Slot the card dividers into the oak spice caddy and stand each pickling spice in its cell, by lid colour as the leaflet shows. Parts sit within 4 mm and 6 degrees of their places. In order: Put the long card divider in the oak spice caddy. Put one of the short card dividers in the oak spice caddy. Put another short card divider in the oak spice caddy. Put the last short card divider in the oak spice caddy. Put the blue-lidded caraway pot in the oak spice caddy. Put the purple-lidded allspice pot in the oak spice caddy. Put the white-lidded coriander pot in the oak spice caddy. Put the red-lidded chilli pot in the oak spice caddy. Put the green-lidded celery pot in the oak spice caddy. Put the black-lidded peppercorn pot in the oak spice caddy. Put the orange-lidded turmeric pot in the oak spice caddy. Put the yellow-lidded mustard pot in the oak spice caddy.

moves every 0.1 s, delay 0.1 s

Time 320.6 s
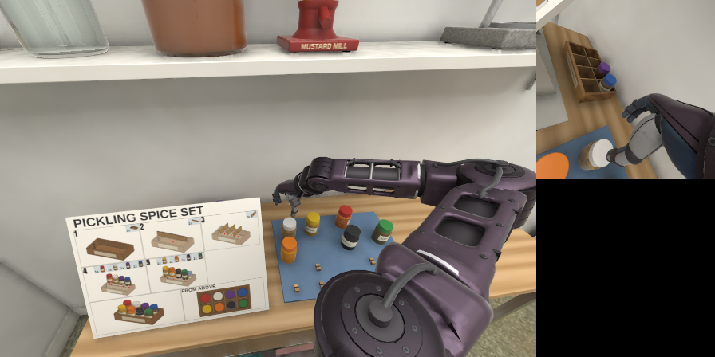C538 R518614358500600500439500579053t512506605i520572605m506572605r492534555l482533550e589552307 E450538

R500517499
R498507500
hold
hold
hold
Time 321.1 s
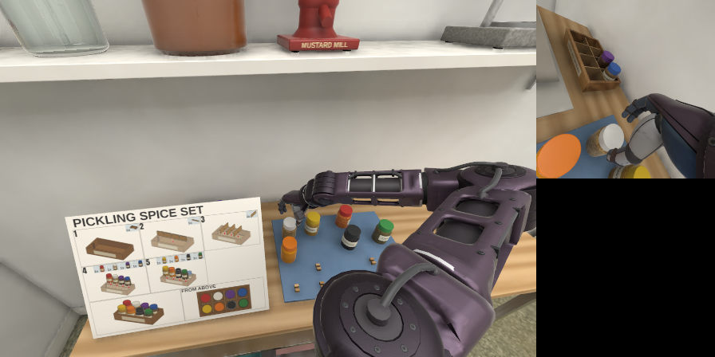C538 R521621357500600500440500580053t512506605i520572605m506572605r492534555l482533550e589553306 E450538

hold
hold
R498500501
hold
hold
hold
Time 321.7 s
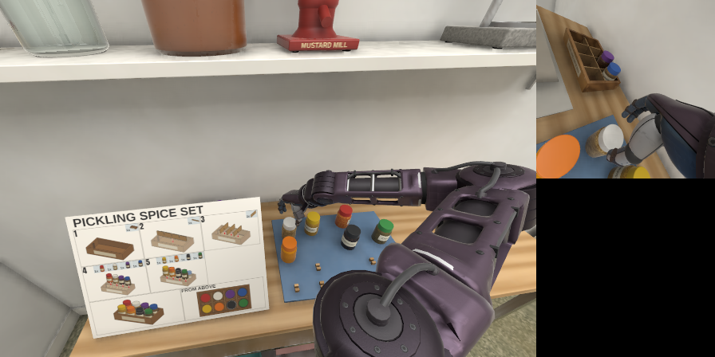C538 R520621357500600500440500580053t512506605i520572605m506572605r492534555l482533550e589553307 E450538

R499508500t500505500i500495500m500495500
R499516500
R499520500t500505500i500495500m500495500
R499517500t500504500i500495500m500495500
R499510499t500504500i500495500m500495500
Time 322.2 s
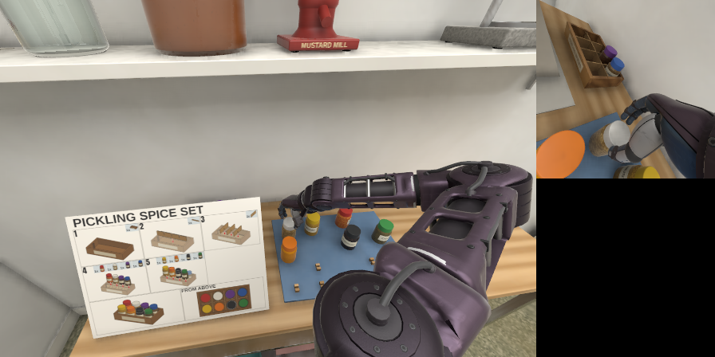C538 R520627357500600500440500580042t513511605i520567605m506566605r492534555l482533550e587554308 E450538

Rt500499500i500495500m500495500
Ri500495500m500494500
Rt500504499i500498499m500498499
Rt501513498i500497499m500497498r500500498l501500499
R499495500t502521497i499495499m499495498l501500498
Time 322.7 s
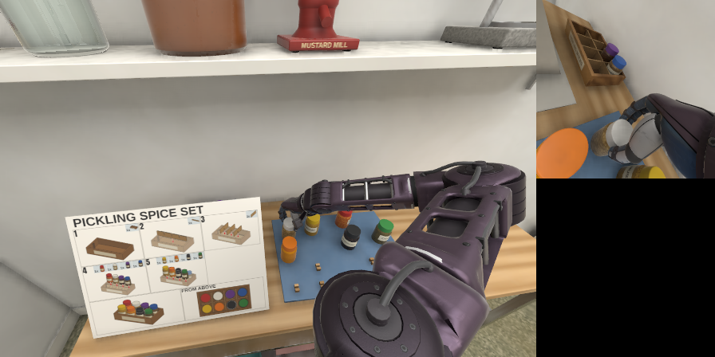C538 R520628357500600500440500580038t512511604i520562605m506562605r492534555l482533550e587554309 E450538

R499485500i499492499m499492498r500500498
R499472500i499490498m500490497r500500498l501500498
R499459499t501517496i499489498m500489497r500500498l501500498
R495452499r500500498e507496490
R488451500t501518496r500500498l500500498
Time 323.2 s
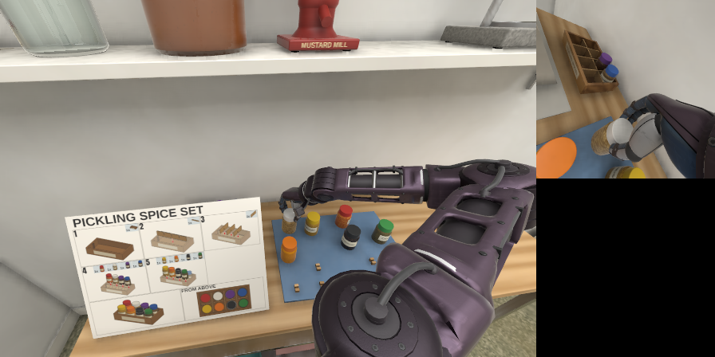C538 R520616357500600500440500580035t513514604i520562605m505562605r492534552l483533547e589552306 E450538

R475458501
R460469501500499500500i499491498m500491497r500500498l500500498
R449478501
R444484502500498500500r500501498l500501499
R443486502
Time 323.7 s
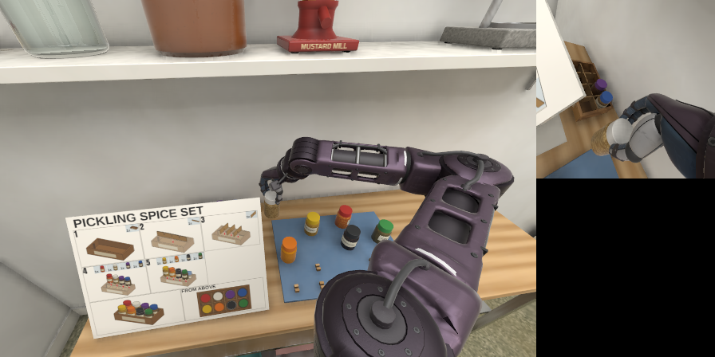C538 R503599358500600500439500579035t513514604i520562605m505562605r492534549l482533544e583553314 E450538

R443486501
R444486501501498500500
R444487501t500519496r500501499l500501499
R444487502500498500500
R444488503500498500500e448498520
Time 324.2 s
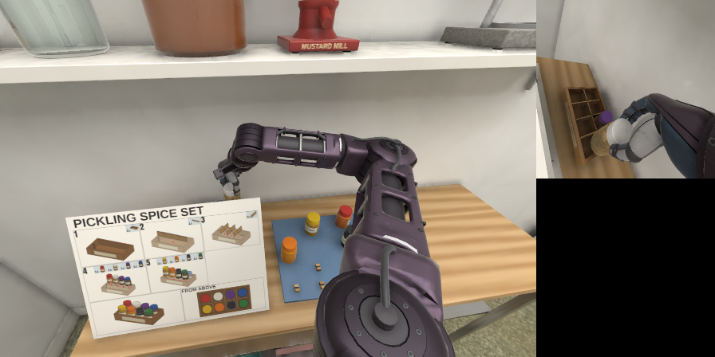C538 R475593359501600500437501578035t512514604i520562605m505562605r492535548l482535543e559556332 E450538

R443489505501496501500e448496516
R443493507501495501500
R451501513501492500500
R464511522501488500500e470498504
R483523529501485501500e486504501
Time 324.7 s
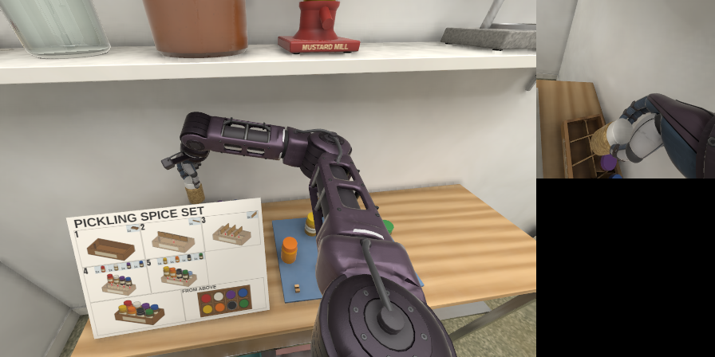C538 R448590364501600499429501571035t512514604i520561605m505562605r492536548l482535543e533556340 E450538

R501532532500484501500e499512500
R510536525500487501500
R508532514501493501500
R504522504
Rt503519496
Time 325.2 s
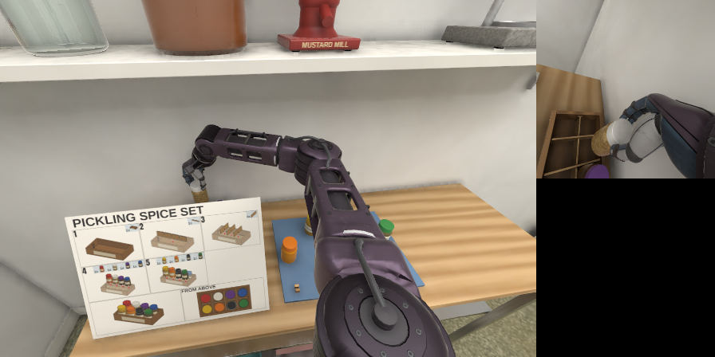C538 R447605376500600499417501555035t512514604i520561605m505562605r492536548l482535543e529560339 E450538

R501502499
hold
hold
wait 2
R501498498
R501497497
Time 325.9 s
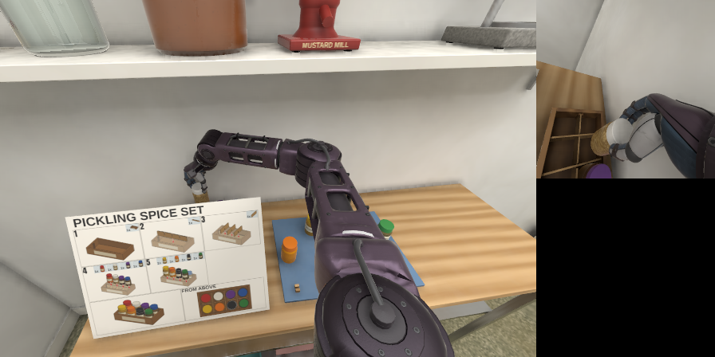C538 R447607376500600500417500555035t513514604i520562605m505562605r492536548l482535543e529561339 E450538

hold
hold
R501499499
hold
R500500499t500519496m500491498
R500508499
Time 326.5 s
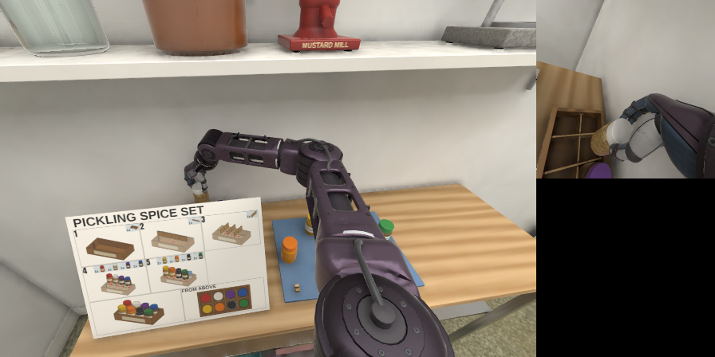C538 R448607376500600500417500555035t513514604i520562605m505562605r492536548l482535543e530561339 E450538

R499518499499500499500
R500523499
R499522498
R500514498
R500505498
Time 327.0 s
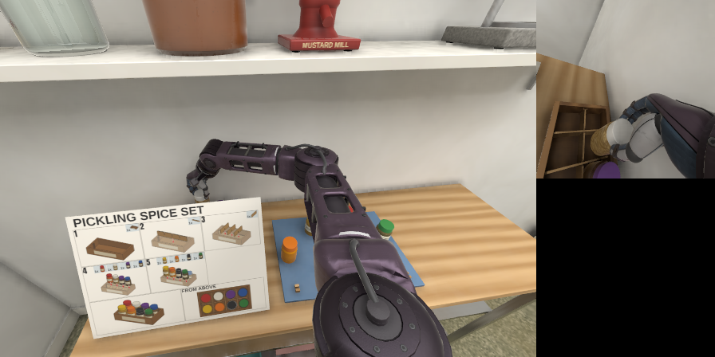C538 R448615376501600499417502555035t512514604i520562605m505562606r492536548l482535543e529565339 E450538

hold
hold
hold
R501503499501499500500t503519496
R501508499502499500500
R501512498
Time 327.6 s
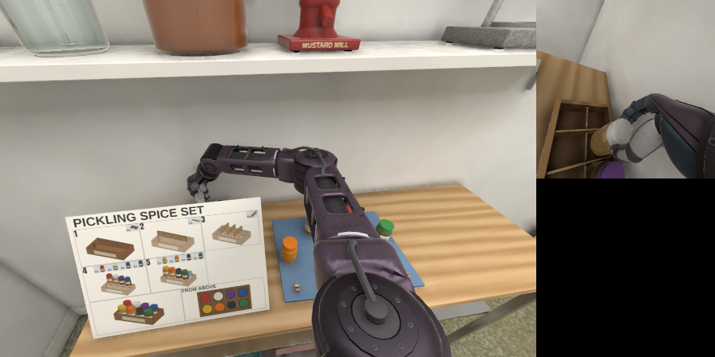C538 R448618376501600499416501555035t512514604i520562605m505562606r492536548l482535543e529566339 E450538

R500513498
R500516498
R500516499
R500515498
R500511499
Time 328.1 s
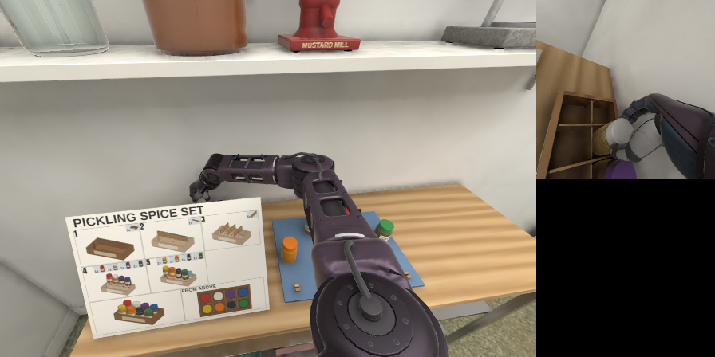C538 R448625376501600500416501555035t513514604i520562605m505562606r492536548l482535543e528569339 E450538

R500506498
hold
hold
R500500499
hold
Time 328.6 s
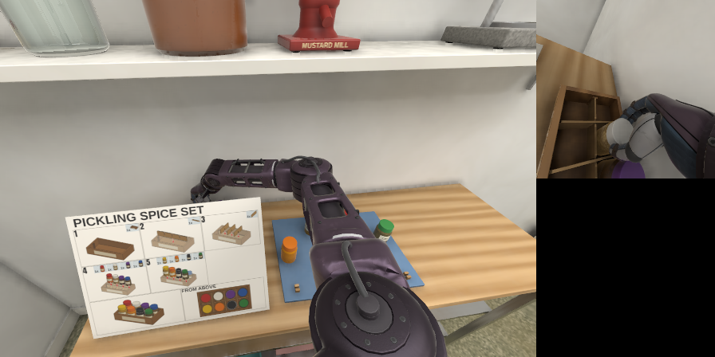C538 R448629376501600500416501555035t513514604i520562605m505562606r492536548l482535543e527570338 E450538

Rt500510499i499495499m500495499
Rt500501500i500500501m500499500
R500499499t500498500i500502500m500502500
Rt500496500i500504500m500504500
Rt500492500i500509500m500510500r500500501l500500501
Ri500508500r500499504l501498502
R500491498t500498500m500505500r500499503l500498504
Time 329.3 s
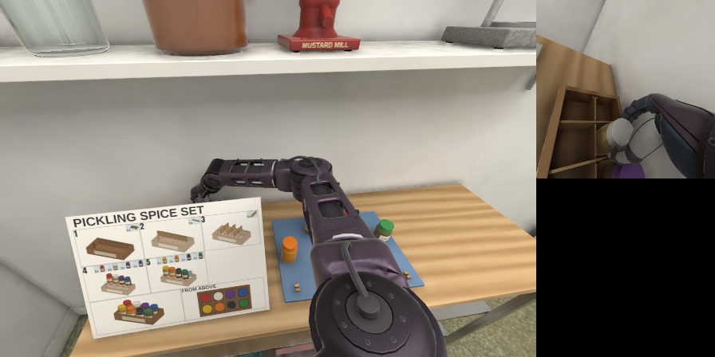C538 R448629376501600500416501555049t513507605i520569606m505569606r492536548l482535543e527570338 E450538

R500478498r500497503l500499503
R506466498500501500500r500498503e511482502
R515461498500503500500l500500501
R529464497500505500500l500500501
R543471496500508500500r500500501l500500501
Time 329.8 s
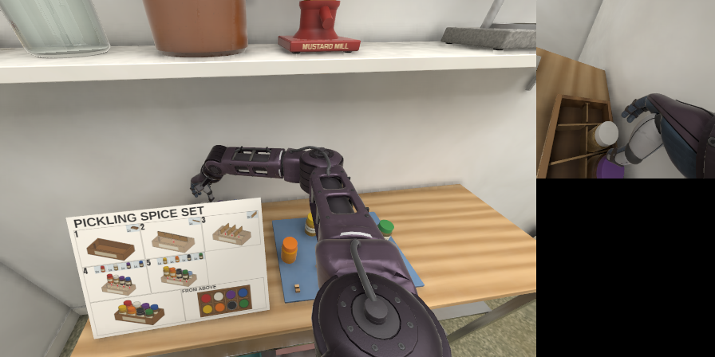C538 R452616375501600501418500557053t513507605i520572606m505572606r492533553l482533547e532565339 E450538

R551476495500509500500r500501502l501500503
R554477495500510500500
R553478494499509500500
R553479494499509500500
R554479495499510500500
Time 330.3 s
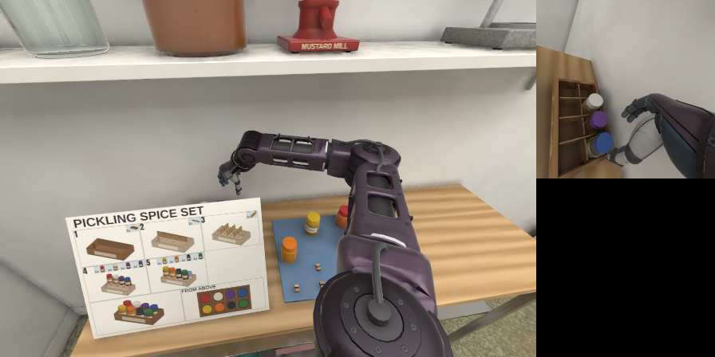C538 R477604373500600501428500569053t513507605i520572606m505572606r492534555l483533550e555559334 E450538

R555479495500510499500
R554479495500510500500
R554481495499509500500
R555484496499509500500
R556487496500509499500e533496467
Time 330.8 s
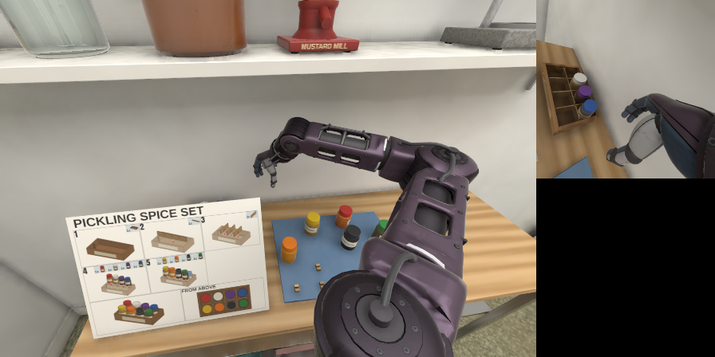C538 R505594371500600500440500580053t513507605i520572606m505572606r492534555l483533550e576554321 E450538

R556490496500509499500e530499466
R556495497499509500500
R556501498499508500500
R555507498500507499500
R554515499500507499500
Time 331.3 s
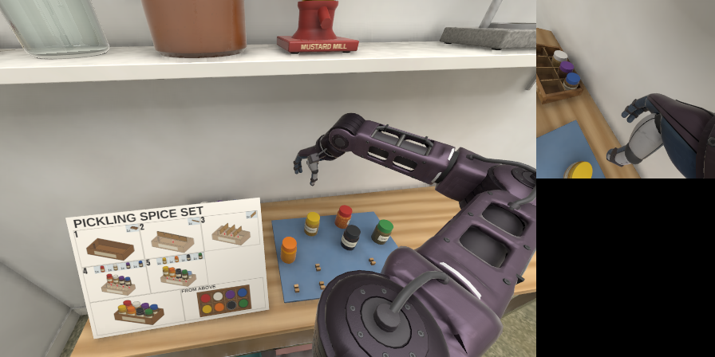C538 R534592370500600500453500589053t513507605i520572606m505572606r492534555l483533550e591552303 E450538

R550523499500505500500
R547530501500504500500e510506478
R545534502500504500500e507509484
R542537502e506512487
R539537501500503499500
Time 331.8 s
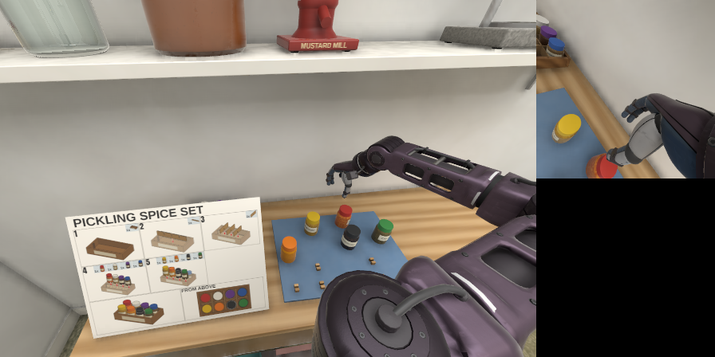C538 R559605370499600500461500592053t513507605i520572606m505572606r492534555l483533550e597553290 E450538

R530536500
R515531500
R504522500
R499511500
hold
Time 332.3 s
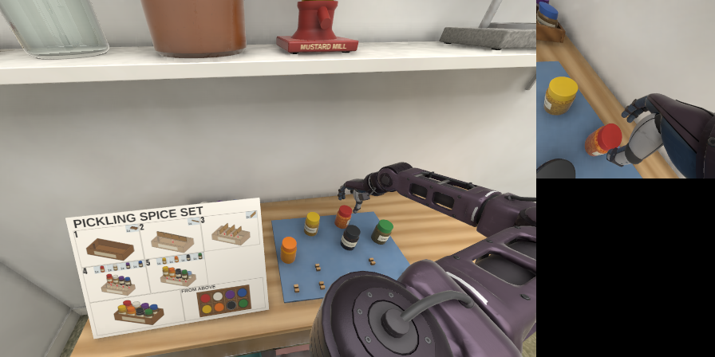C538 R570621370500600500463500593053t513507605i520572606m505572606r492534555l483533550e598558288 E450538

hold
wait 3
R497500501
hold
hold
hold
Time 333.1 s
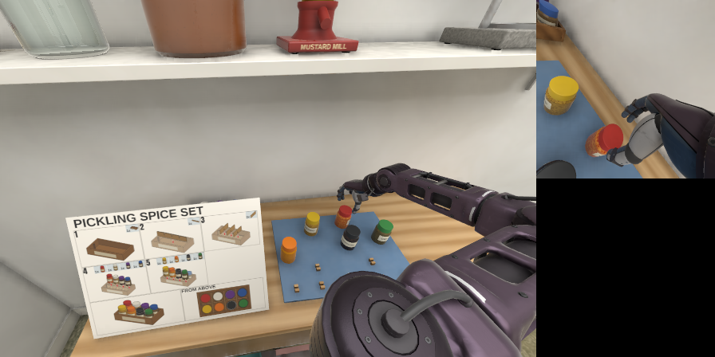C538 R569621371500600500463500593053t513507605i520572606m505572606r492534555l483533550e598558289 E450538

R498508500t500504500i500496500m500495500
R498516500t500505500
R498519500i500496500m500494499
R498516500t500504500i500495500m500494499
R498510500t500504500i500495500m500494500
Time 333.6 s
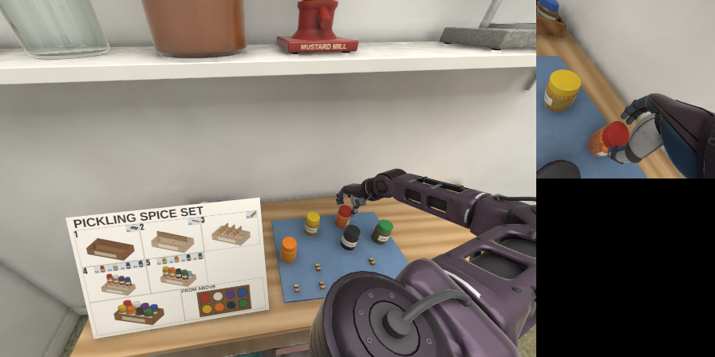C538 R569627371500600500463500593044t513511605i520568606m505567606r492534555l483533550e597559290 E450538

Rt500504500i500495500m500495500
Rt500499500i500494500m500501500
Ri500494500m500501500
Rt500502500i500499500m500498500
R499494499t500511499i499497499m500494499r500500499l500500499
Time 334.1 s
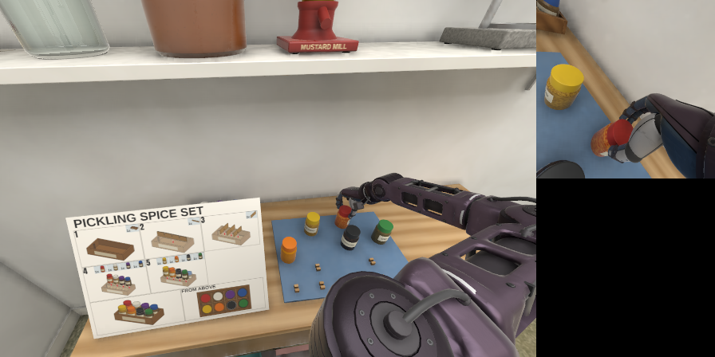C538 R569629371500600500463500593039t513511605i520561606m505564605r492534555l483533550e597560291 E450538

R499485499t501516498i499495499m500492498r500500497l500500498e502500495
R498471500t501512498i499495499m500494498
R498458500t501513498i499494499m500493498l500500498
R493452500t501515497i499493498r500500498l500500498
R484452500t501516497i499492498m499492497r500500498
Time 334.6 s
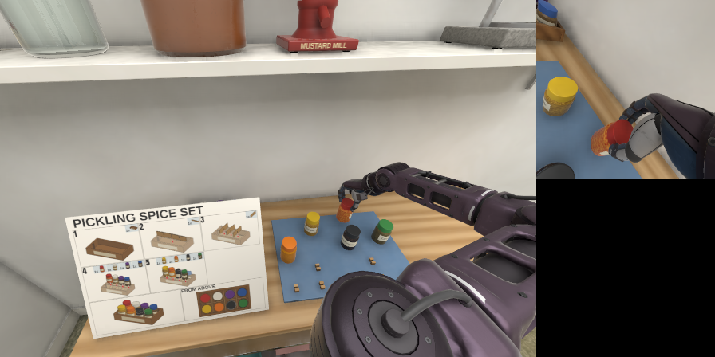C538 R569618371500600500463500593036t513513605i520561606m506562605r492534553l482533548e598557288 E450538

R470462500t501518496i499491498m499491497r500500498l500500498
R455479501r499500498e494497516
R444491501r499500498l500501498
R441497501r500501498
R441499500
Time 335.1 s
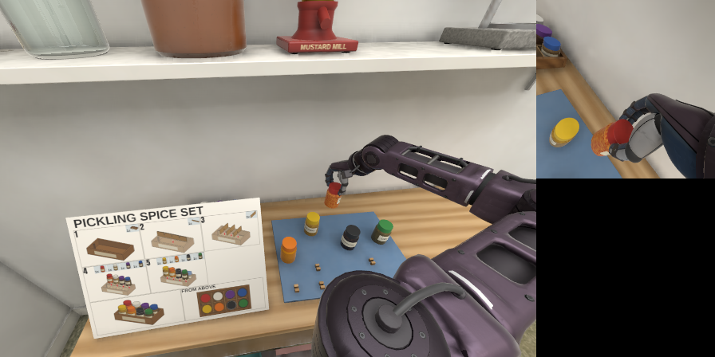C538 R553603371500600500463500593035t513514604i520561605m505562605r492534550l482534545e596553293 E450538

R440500500500499501500r500501499l500501498
R441500500
R441499501
R441499501t500518496r500501499
R441500500
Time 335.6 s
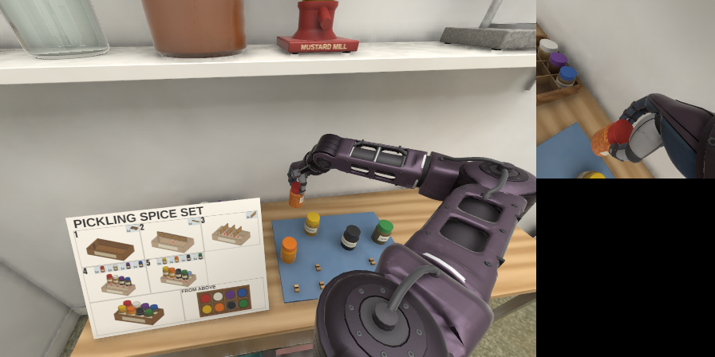C538 R523603372500600500462500593035t513514604i520561605m505562605r492535548l482535543e586553310 E450538

R441499500
R441499500501500500500
R441499500
R441499500501501500500
R442498500
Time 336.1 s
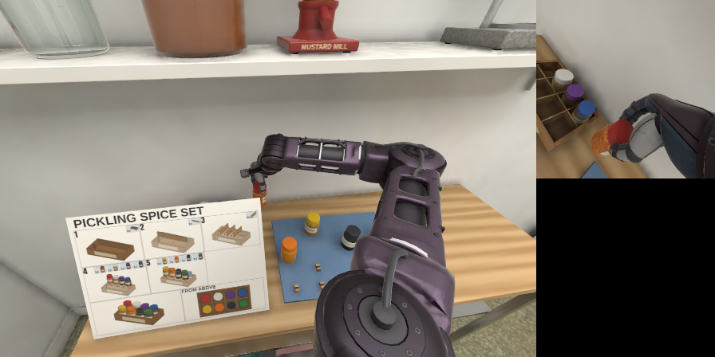C538 R493603373500600500462500593035t513514604i520561605m505562605r492536547l482535543e566556328 E450538

R442499500500502500500e448502522
R442498500500503500500e445500518
R442498500501504500500e443498514
R442497500501506500500e441493510
R442497500500508500500
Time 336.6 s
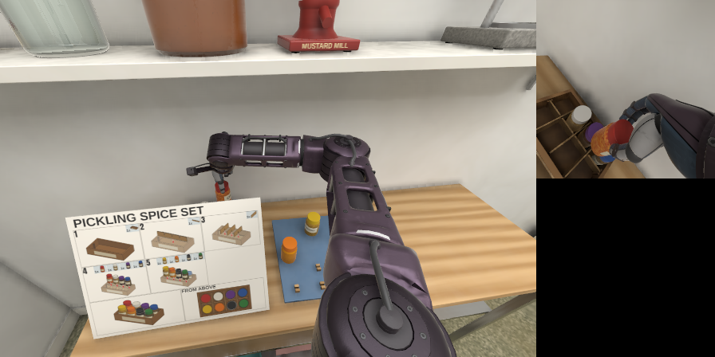C538 R464603373500600500467500594035t513514604i520561605m505562605r492536547l482535543e539557339 E450538

R443497500500512500500
R444498501501516500500
R456503501501514501500
R475513500501509501500
R493516500
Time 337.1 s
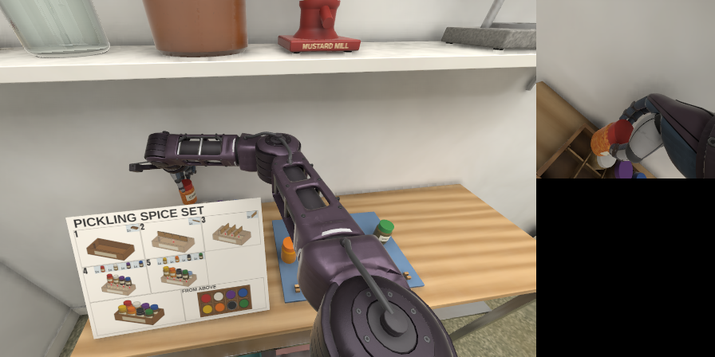C538 R436603374500600499487501599035t513514604i520561605m505562605r492536547l482535543e507556337 E450538

R500510500
R501502499
Re495471498
Re493462498
hold
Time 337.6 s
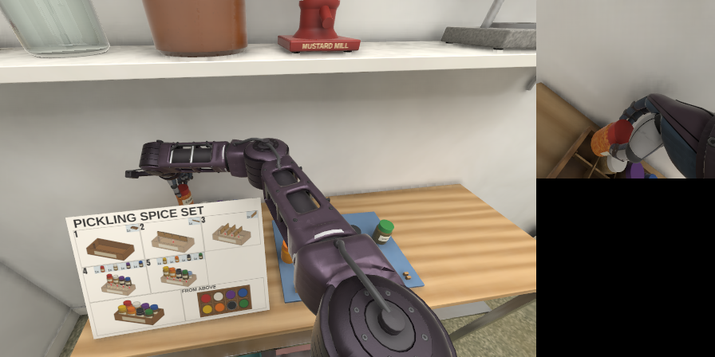C538 R434608374500600500490500599035t513514604i520561605m505562605r492536547l482535543e503555336 E450538

hold
hold
hold
hold
R501498498
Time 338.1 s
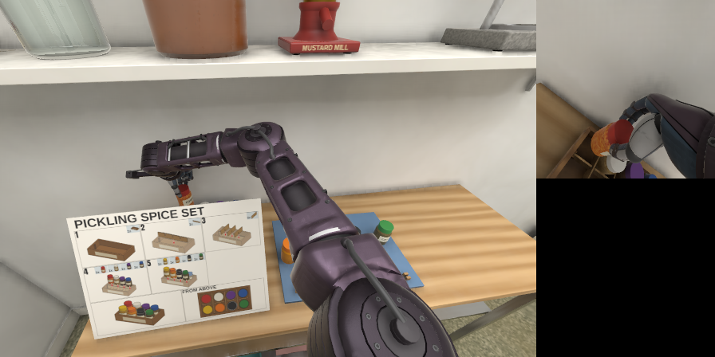C538 R434608375500600500490500600035t513514604i520561605m505562605r492536547l482535543e502550336 E450538

R502498497
hold
hold
hold
R499509499500500499500
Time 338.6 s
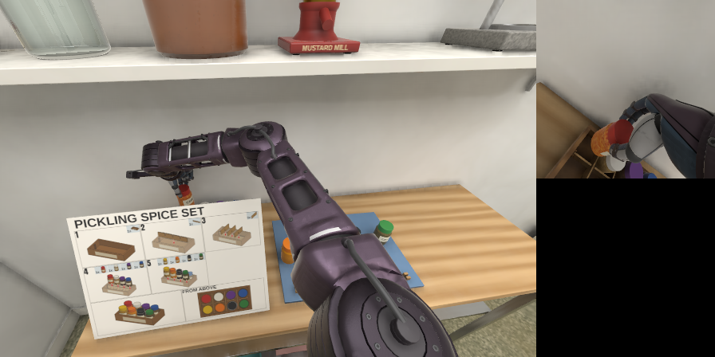C538 R434608374500600500490500600035t513514604i520561605m505562605r492536547l482535543e503550336 E450538

R498520500500500498500
R498525500
R499523499
R500514498501500500500
hold
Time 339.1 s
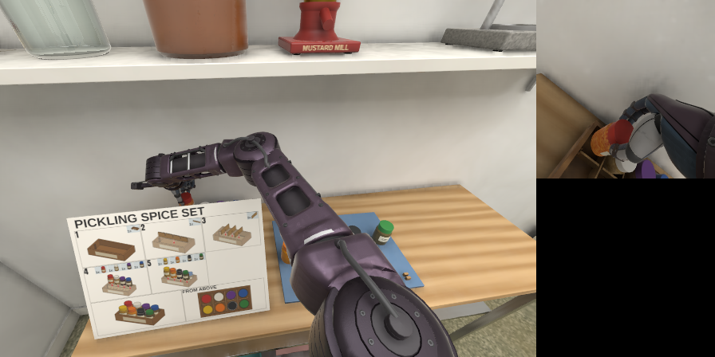C538 R434618375502600500490500600035t513514604i520561605m505562605r492536547l482535543e500555335 E450538

hold
hold
hold
R501503499
R501508499
R500512498
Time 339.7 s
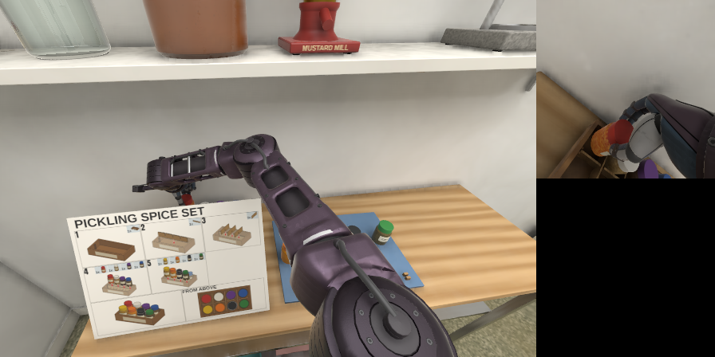C538 R434620375502600500490500600035t513514604i520561605m505562605r492536547l482535543e500556335 E450538

R500513498
R500515498
R500517499e495507498
R500515499
R500511499
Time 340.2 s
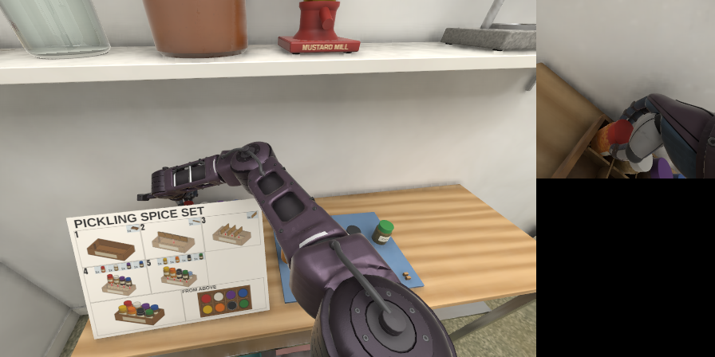C538 R434627375502600500490500600035t513514604i520561605m505562605r492536547l482535543e498559335 E450538

R500505498t500517497m501491497
hold
hold
R501501499
hold
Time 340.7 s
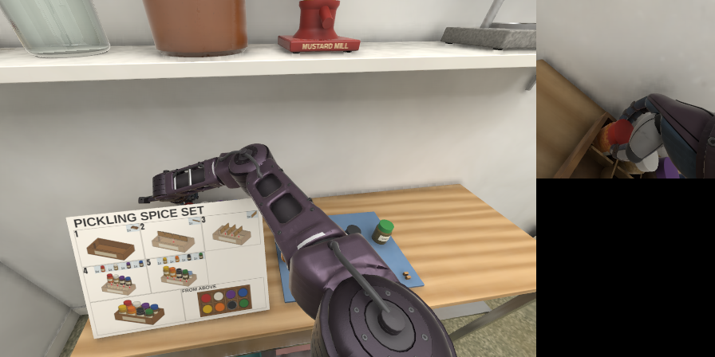C538 R434629375502600500490500600035t512514604i520561605m506562605r492536547l482535543e497561334 E450538

Rt500509499i499496499m500495499
R500500498t500500501i499500500m500499500
Rt500498500i500502500m500502500
Rt500496500i500504500m500504500
Rt500493499i500510500m500509500r500500501l500500501
Rt500495500i500509500r500498503l501498502
R500491499t501498500i500506500r500499505l500499503
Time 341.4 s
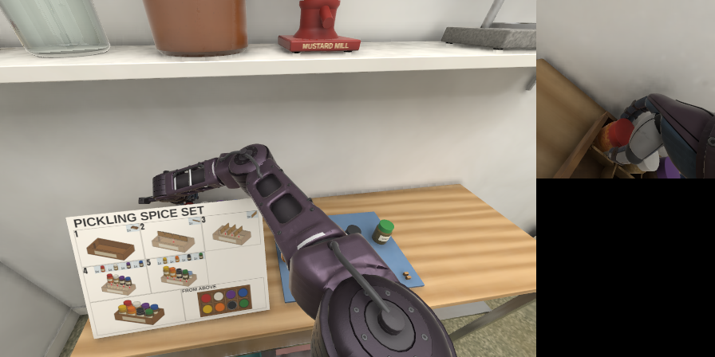C538 R434629374502600500490500600049t512508604i520569605m506569605r492535548l482535543e497561334 E450538

R500478499i500501500m500501500r500499503l501498504
R506467499r500500502l500499505
R516463498500499501500r500500502
R530469497499498502500
R545479497499497503500r500500502e555483511
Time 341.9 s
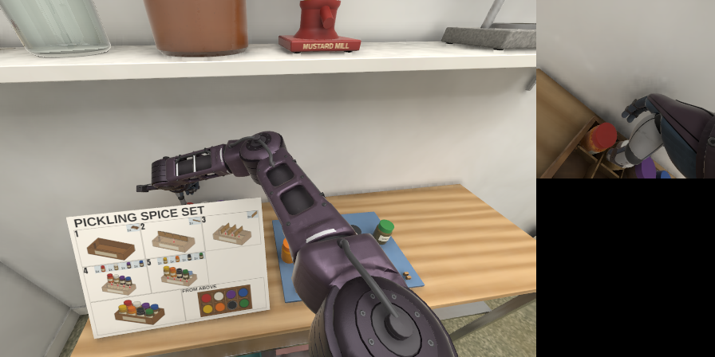C538 R438617374501600501489500599052t513507604i520572605m506572605r492534553l482533549e503555336 E450538

R554487497499496503500r500500502
R557491496499496503500
R557491495499496503500
R557491495498497503500
R556491495498496503500
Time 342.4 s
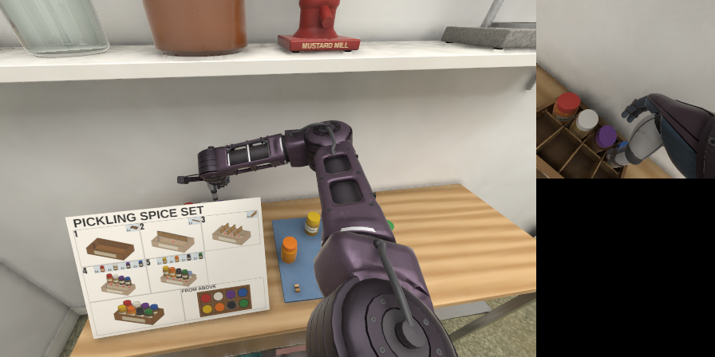C538 R465610373495600499483500599052t513507604i520571605m506572605r492534555l482533550e533550339 E450538

R556491496499496503500
R557491496499496503500
R557491496499497503500
R557491496499497503500
R556492495498496503500
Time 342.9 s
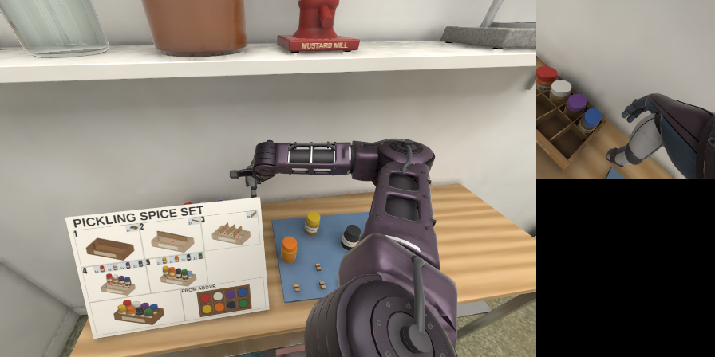C538 R493606371489599497477500597052t513507604i520571605m506572605r492534555l482533550e565555329 E450538

R556493495498496503500e545518459
R555494495499496504500e538520458
R556495495499497504500e534520456
R556496494499497503500e528515458
R556497494499497503500e523513460
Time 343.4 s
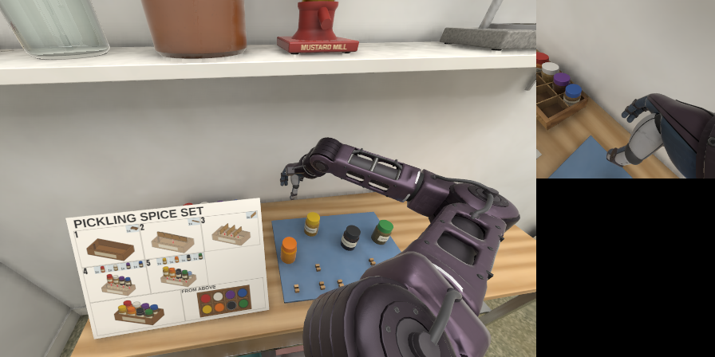C538 R522603369482598494471500596052t513507604i520571605m506572605r492534555l482533550e587564308 E450538

R556498494499497503500e519513461
R555499493499497503500e514510466
R555502492498497503500e511509469
R555504491498498502500e508509473
R555506490499498503500e505511477
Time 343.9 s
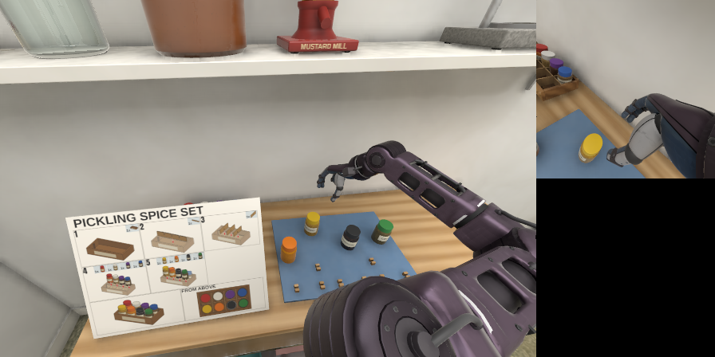C538 R551603365476597491466500594052t513507604i520571605m506572605r492534555l482533550e596570288 E450538

R554509489499498503500
R552513488499499503500
R551515487498499502500e503500486
R551516487498499502500e503496490
R550517487499499502500e503492495
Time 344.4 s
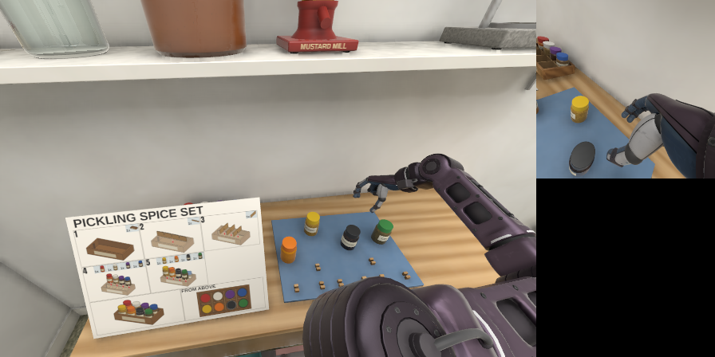C538 R579609359471595489464500593052t513507604i520571605m506572605r492534555l482533550e598574277 E450538

R548518487499500502500e503489500
R538521490499500501500e500495504
R520524495
R505520499
R499510500
